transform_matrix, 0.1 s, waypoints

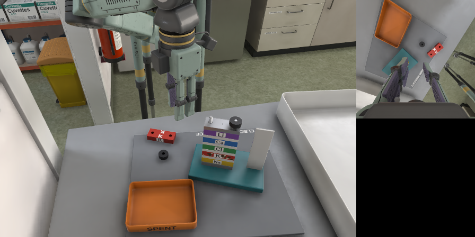R 720 55 200, 0 0 -100, -85 -53 0, 36. Base. Camera 1163 66 559, -74 -2 -67, -1 100 -2
matrix: 0.529 -0.849 -0.002 0.720 -0.849 -0.529 0.002 0.055 -0.003 0.001 -1.000 0.200; gripper: 0.036
base: 0.000 0.000 0.000

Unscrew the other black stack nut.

matrix: 0.365 -0.931 -0.002 0.736 -0.931 -0.365 0.002 0.102 -0.003 0.001 -1.000 0.217
base: 0.000 0.000 0.001
